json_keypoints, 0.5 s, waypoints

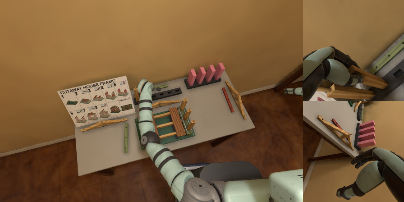R 539 -515 195, 36 -14 -92, 35 94 -1, 61, tips 13 3 104, 18 76 105, 3 76 105. L 662 395 177, 0 0 -100, -98 -18 0, 9, tips 12 -28 105, 18 -49 105, 4 -50 105. Base. Camera 104 376 1175, 42 -2 -91, -7 -100 -2
{"right": {"points": [496.1, -497.9, 305.5, 525.1, -552.5, 195.0, 552.9, -476.9, 194.4], "thumb": [12.8, 2.6, 104.4], "index": [18.0, 75.5, 105.4], "middle": [3.3, 75.9, 105.3]}, "left": {"points": [661.8, 394.5, 296.7, 647.5, 392.0, 176.7, 675.8, 397.2, 176.7], "thumb": [11.7, -28.0, 105.4], "index": [18.2, -49.0, 105.5], "middle": [3.5, -49.6, 105.4]}, "base": [0.0, 0.0, 0.000]}

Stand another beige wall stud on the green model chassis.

{"right": {"points": [496.0, -498.0, 305.6, 525.0, -552.5, 195.1, 552.8, -477.0, 194.4], "thumb": [12.6, 2.6, 104.4], "index": [18.0, 75.7, 105.4], "middle": [3.6, 75.7, 105.3]}, "left": {"points": [617.8, 399.2, 364.1, 607.8, 397.5, 244.1, 627.5, 401.2, 244.1], "thumb": [12.2, -48.0, 98.4], "index": [17.3, -39.1, 101.7], "middle": [3.7, -41.3, 101.7]}, "base": [0.1, -0.1, 0.000]}
